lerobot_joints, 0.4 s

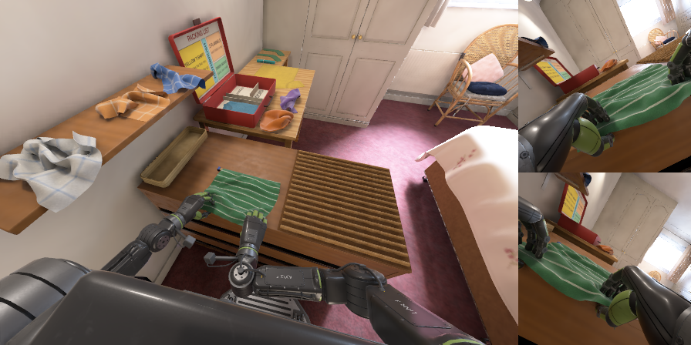R joints 29 3 -99 93 -44 -93 105, 359 108 693, 58 13 -80, 81 -8 58, 20, tips 15 31 124, 21 64 125, 4 68 125, -13 69 121, -27 64 109. L joints -30 37 0 114 39 -13 3, 383 280 693, 46 -24 -86, -87 10 -49, 26, tips 15 -28 124, 21 -64 124, 4 -73 125, -12 -72 122, -28 -66 109. Torso joints 349. Base. Head 12 50. Camera 94 18 1313, 63 13 -77, 21 -98 0
{"right_j1.pos": 29.4, "right_j2.pos": 2.7, "right_j3.pos": -99.3, "right_j4.pos": 92.7, "right_j5.pos": -43.8, "right_j6.pos": -93.0, "right_j7.pos": 105.0, "right_grip.pos": 21, "right_thumb_x.pos": 15.1, "right_thumb_y.pos": 31.0, "right_thumb_z.pos": 123.8, "right_index_x.pos": 21.1, "right_index_y.pos": 64.4, "right_index_z.pos": 124.9, "right_middle_x.pos": 3.7, "right_middle_y.pos": 68.3, "right_middle_z.pos": 125.4, "right_ring_x.pos": -12.9, "right_ring_y.pos": 68.7, "right_ring_z.pos": 121.2, "right_little_x.pos": -26.9, "right_little_y.pos": 63.7, "right_little_z.pos": 109.2, "left_j1.pos": -30.3, "left_j2.pos": 36.8, "left_j3.pos": 0.1, "left_j4.pos": 113.8, "left_j5.pos": 38.5, "left_j6.pos": -12.6, "left_j7.pos": 3.1, "left_grip.pos": 27, "left_thumb_x.pos": 15.3, "left_thumb_y.pos": -28.1, "left_thumb_z.pos": 123.6, "left_index_x.pos": 21.0, "left_index_y.pos": -64.3, "left_index_z.pos": 124.2, "left_middle_x.pos": 4.0, "left_middle_y.pos": -73.0, "left_middle_z.pos": 125.1, "left_ring_x.pos": -12.0, "left_ring_y.pos": -71.7, "left_ring_z.pos": 121.5, "left_little_x.pos": -27.7, "left_little_y.pos": -65.9, "left_little_z.pos": 109.4, "t1.pos": 349.0, "forward.pos": 0.0, "left.pos": 0.0, "turn_left.pos": 0.0, "pan.pos": 11.9, "tilt.pos": 50.0}

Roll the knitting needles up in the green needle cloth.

{"right_j1.pos": 28.5, "right_j2.pos": 1.8, "right_j3.pos": -101.7, "right_j4.pos": 89.5, "right_j5.pos": -48.9, "right_j6.pos": -94.0, "right_j7.pos": 107.2, "right_grip.pos": 11, "right_thumb_x.pos": 15.7, "right_thumb_y.pos": 37.4, "right_thumb_z.pos": 123.3, "right_index_x.pos": 21.1, "right_index_y.pos": 61.9, "right_index_z.pos": 124.9, "right_middle_x.pos": 3.7, "right_middle_y.pos": 65.0, "right_middle_z.pos": 124.7, "right_ring_x.pos": -12.8, "right_ring_y.pos": 68.1, "right_ring_z.pos": 121.6, "right_little_x.pos": -27.9, "right_little_y.pos": 62.7, "right_little_z.pos": 109.2, "left_j1.pos": -32.6, "left_j2.pos": 38.7, "left_j3.pos": -3.9, "left_j4.pos": 109.5, "left_j5.pos": 38.8, "left_j6.pos": 4.1, "left_j7.pos": 1.5, "left_grip.pos": 20, "left_thumb_x.pos": 15.4, "left_thumb_y.pos": -32.3, "left_thumb_z.pos": 122.7, "left_index_x.pos": 21.0, "left_index_y.pos": -64.4, "left_index_z.pos": 124.2, "left_middle_x.pos": 4.0, "left_middle_y.pos": -68.8, "left_middle_z.pos": 124.3, "left_ring_x.pos": -12.0, "left_ring_y.pos": -70.7, "left_ring_z.pos": 121.1, "left_little_x.pos": -27.6, "left_little_y.pos": -66.4, "left_little_z.pos": 109.3, "t1.pos": 348.9, "forward.pos": 0.0, "left.pos": 0.0, "turn_left.pos": 0.0, "pan.pos": 11.8, "tilt.pos": 50.0}
